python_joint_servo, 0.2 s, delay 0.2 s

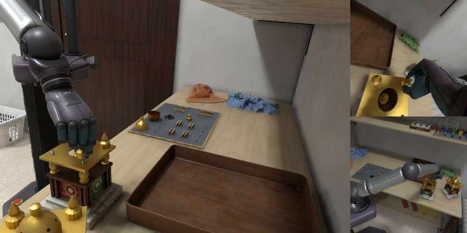R joints 26 63 43 64 -41 30 0, 759 -7 187, 0 0 -100, 97 26 0, 10, tips 15 28 124, 15 62 125, 7 45 62, -10 43 56, -22 42 51. Torso joints 735. Camera 1263 -113 472, -77 52 -37, 53 84 8
arm.servo_j([0.453, 1.092, 0.742, 1.117, -0.710, 0.528, 0.006])
arm.gripper.move(0.010)
arm.move_thumb(0.015, 0.028, 0.124)
arm.move_index(0.015, 0.062, 0.125)
arm.move_middle(0.007, 0.045, 0.062)
arm.move_ring(-0.010, 0.043, 0.056)
arm.move_little(-0.022, 0.042, 0.051)
torso.move(0.735)

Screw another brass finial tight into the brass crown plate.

arm.servo_j([0.453, 1.102, 0.730, 1.128, -0.717, 0.495, 0.012])
arm.gripper.move(0.000)
arm.move_thumb(0.016, 0.038, 0.122)
arm.move_index(0.017, 0.052, 0.122)
arm.move_ring(-0.011, 0.043, 0.056)
arm.move_little(-0.021, 0.041, 0.051)
